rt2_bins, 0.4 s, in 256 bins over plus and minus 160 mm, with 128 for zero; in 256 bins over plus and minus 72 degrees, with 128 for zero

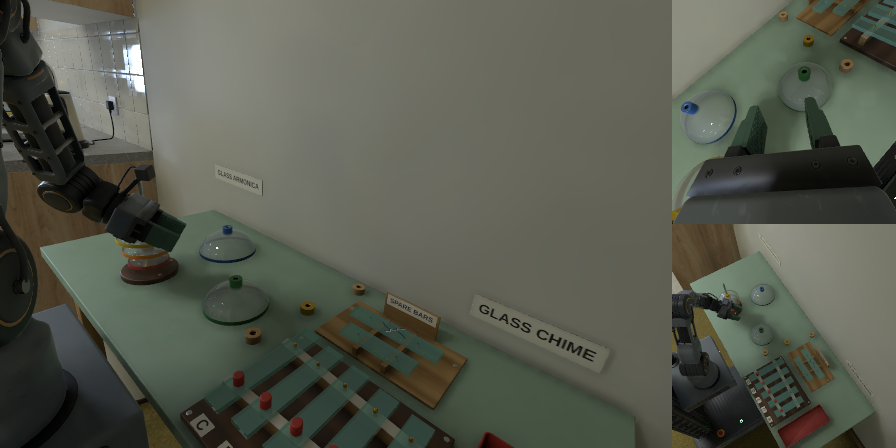R 363 186 146, 68 -53 -50, -62 -79 -1, 49. Camera 84 -444 439, 73 58 -36, 64 -76 8

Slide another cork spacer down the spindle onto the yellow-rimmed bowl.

0 184 79 114 128 128 130 123
